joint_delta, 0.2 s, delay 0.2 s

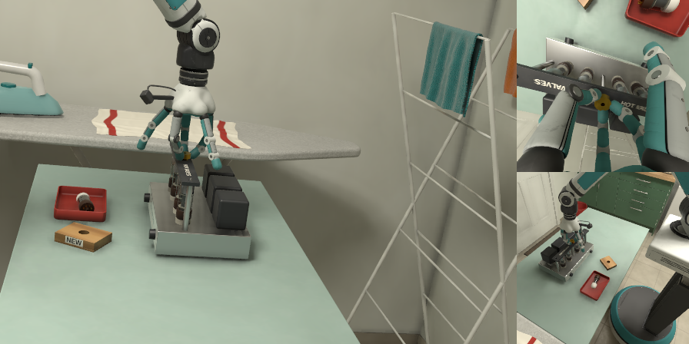R joints -29 37 98 0 45 -29, 552 269 178, 0 0 -100, 54 84 0, 21, tips 0 -18 146, 91 -29 145, 11 15 146, -11 15 146, -97 -32 142. Torso joints 765. Camera 481 -1260 603, 15 95 -28, 98 -11 14

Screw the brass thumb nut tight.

R501502498505505983485t500510495i499500500m495492495r506491495l497499498
